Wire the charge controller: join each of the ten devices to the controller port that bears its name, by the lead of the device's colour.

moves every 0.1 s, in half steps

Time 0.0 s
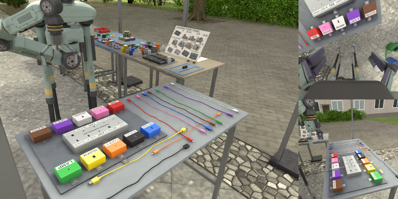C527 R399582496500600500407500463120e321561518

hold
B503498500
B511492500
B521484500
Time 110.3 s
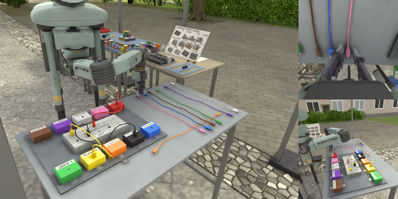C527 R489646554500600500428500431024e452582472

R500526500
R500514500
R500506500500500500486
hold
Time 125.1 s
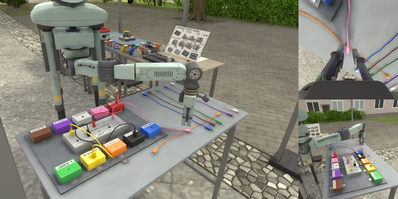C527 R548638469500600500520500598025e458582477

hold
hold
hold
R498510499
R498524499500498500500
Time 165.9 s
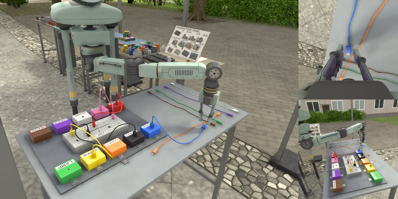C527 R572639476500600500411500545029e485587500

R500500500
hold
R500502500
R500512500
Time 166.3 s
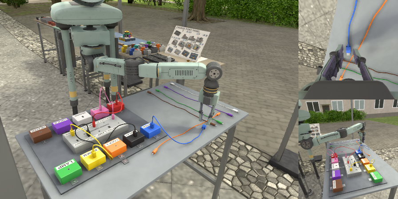C527 R572639476500600500411500545029e485587500

R500524500
R500536500
R500542500
R500536500
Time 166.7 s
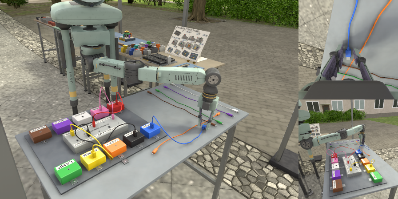C527 R572647476500600500411500545029e485590498

R499528502
R500514500
R498506499500500500486
hold
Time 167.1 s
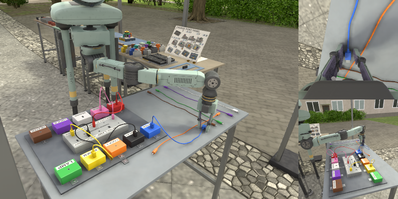C527 R572650476500600500411500545027e484592498

hold
hold
hold
hold
R500500500500500500496
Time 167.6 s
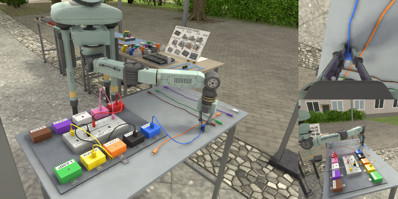C527 R572650476500600500411500545017e484592498

hold
hold
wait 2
R500484500497496501500
R500466500496490502500
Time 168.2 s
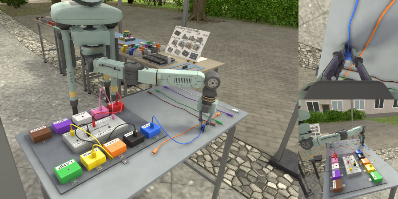C527 R572649476500600500410500545017e484591498

R497438498494480503500
R488420493489470503500
R459426479484456504500
R430446464481446505500
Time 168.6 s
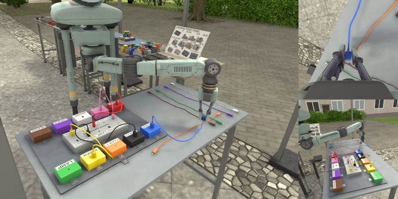C527 R568634474499600491403501523017e480583496

R410472455482444503500
R403490456483446502500
R400500454482446499500
R400500454483448497500
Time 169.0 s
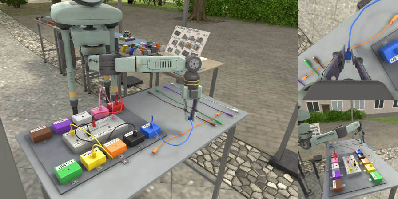C527 R548630464505597476402501482017e454576482

R400500454484448495500
R403502456482448494500
R415516460485450494500
R432530470488456493500
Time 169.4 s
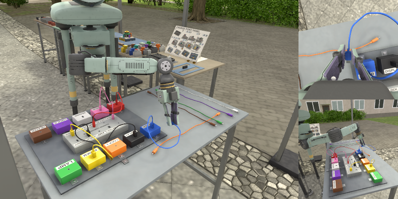C527 R527631455520593469416500446017e424576475

R457540487492470493500
R480540502495484497500
R492524509499492502500
R492502509504498505500
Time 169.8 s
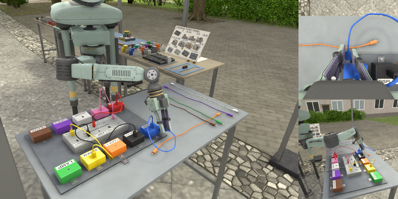C527 R521639454528591469426499433017e414580475

R491486508508500507500
R491482511511500509500
R488486516514500512500
R486488517512502511500
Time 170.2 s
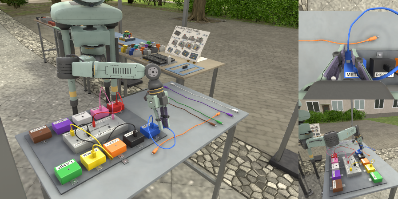C527 R519636456522594476426500433017e415579475

R487490515511500509500
R488492514511502509490
R493484508509516508500
R497472501508530507500
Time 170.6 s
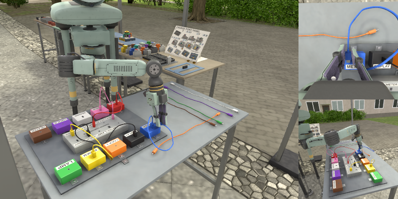C527 R516633459515597482423500436017e417577475

R499454497509550505500
R499440495510568506500
R498434496513574505500
R498434496514576504500
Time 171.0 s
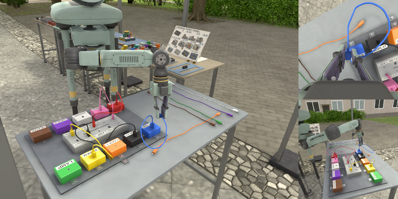C527 R516621458504599486403500477017e424569478

R490442497513576501500
R485448498512576500500
R478460499510576499500
R472472500509576496500
